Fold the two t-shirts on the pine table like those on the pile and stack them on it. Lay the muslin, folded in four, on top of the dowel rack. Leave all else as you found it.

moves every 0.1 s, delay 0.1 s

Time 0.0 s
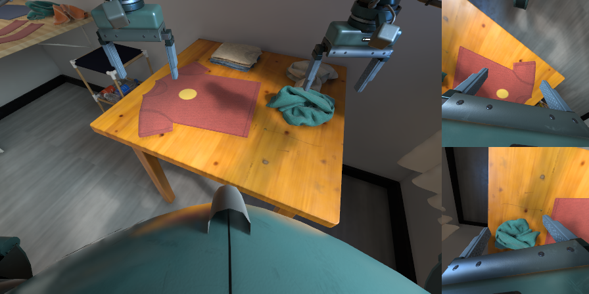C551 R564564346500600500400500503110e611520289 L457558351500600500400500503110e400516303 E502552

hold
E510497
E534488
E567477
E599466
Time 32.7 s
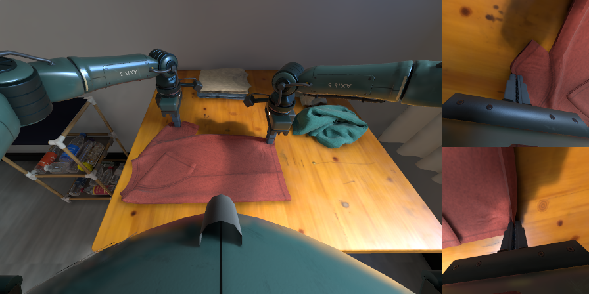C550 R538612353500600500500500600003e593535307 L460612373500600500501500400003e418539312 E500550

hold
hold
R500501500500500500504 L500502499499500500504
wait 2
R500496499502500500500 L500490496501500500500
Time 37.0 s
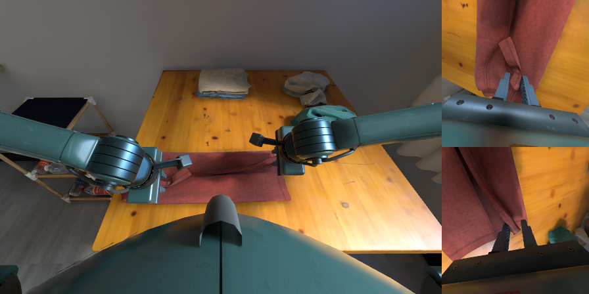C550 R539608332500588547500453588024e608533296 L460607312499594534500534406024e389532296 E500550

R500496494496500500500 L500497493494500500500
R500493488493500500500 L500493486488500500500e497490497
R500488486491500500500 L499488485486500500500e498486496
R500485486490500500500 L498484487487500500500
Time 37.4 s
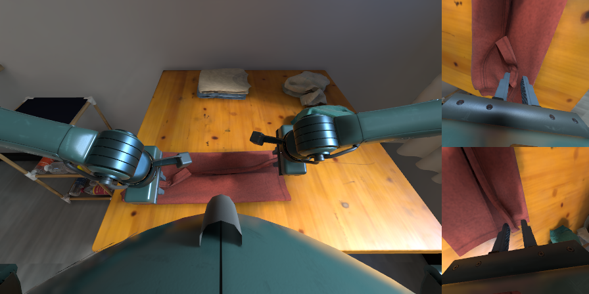C550 R539606329500591542500458591024e608531295 L460606309500597526501526403024e389530295 E500550

R501480488490500500500 L498480490489500500500
R503476490489500500500 L495477494490500500500
R509472494488500500500 L486472504493500500500
R516469497488500500500 L477469514495500500500
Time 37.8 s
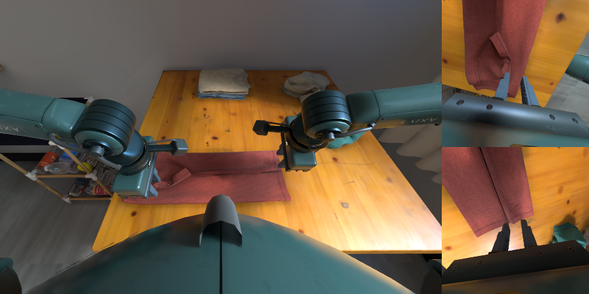C550 R539598324500596528500472596024e610526293 L459597304500600509501509400024e386525292 E500550

R520467498488500500500 L472468520496500500500
R521466499488500500500 L471468522497500501500
R521466500488500500500e507488487 L470467523497500501500
R520469500489500500500e504488490 L472470521497501500500
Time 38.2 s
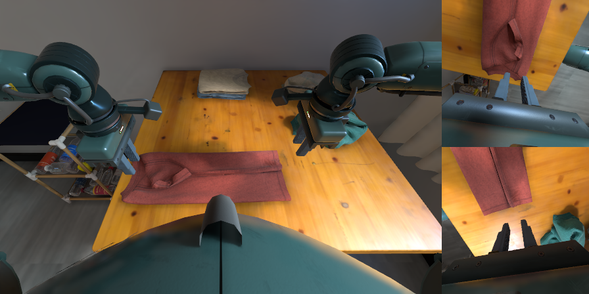C550 R547584323500599511500489599024e615521286 L448583312500600503501503400024e379521282 E500550

R512480499493500499500e502493495 L482481513498501500500
R504493500 L494494505
hold
R500501500500500500500
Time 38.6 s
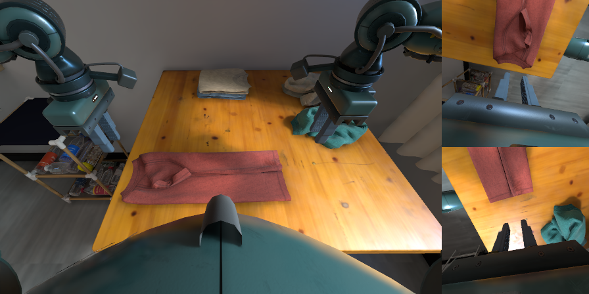C550 R552575323500600500500500600024e616518284 L440575318501600500500500400024e376520277 E500550

L500501500500501500516
L505507502500507500500
L510513504500515500500
L512515505500519500500e508500512
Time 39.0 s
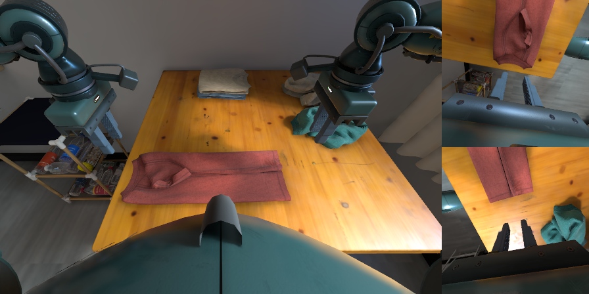C550 R552575323500600500500500600024e616518284 L441576318500600500496500400037e377521279 E500550

L512515505500519500500e507499511
L512515504500519500500
L512515504500519500500
L512515505500519500500
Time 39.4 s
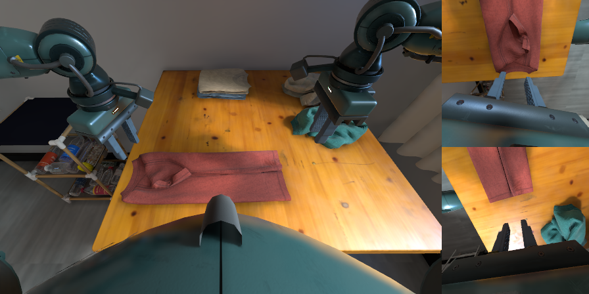C550 R552575323500600500500500600024e616518284 L446583320500600500468500405040e381521284 E500550

L512515505500519500500
L512515504500519500500
L511515504500519500500
L511515505500519499500
